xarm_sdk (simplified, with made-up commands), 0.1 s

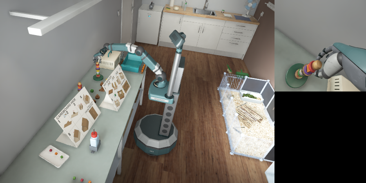R 781 -42 988, 0 1 -100, 100 -9 0, 18, tips 6 24 124, 24 69 125, 7 44 70. Base. Camera -22 1747 2074, 14 -79 -60, -97 -23 8
arm.set_servo_cartesian([781.0, -42.4, 988.3, -179.8, -0.3, 85.0])
arm.set_gripper_position(160)
arm.move_thumb(6.5, 23.6, 124.3)
arm.move_index(23.8, 69.0, 125.2)
arm.move_middle(6.8, 44.4, 69.8)
base.move(0.0, 0.0, 0.0)

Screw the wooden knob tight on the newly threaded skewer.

arm.set_servo_cartesian([781.0, -42.5, 988.3, -179.8, -0.3, 85.0])
arm.set_gripper_position(54)
arm.move_thumb(-2.5, 32.7, 124.3)
arm.move_index(32.8, 61.0, 125.2)
arm.move_middle(6.8, 44.4, 69.1)
base.move(0.2, 0.0, 0.0)
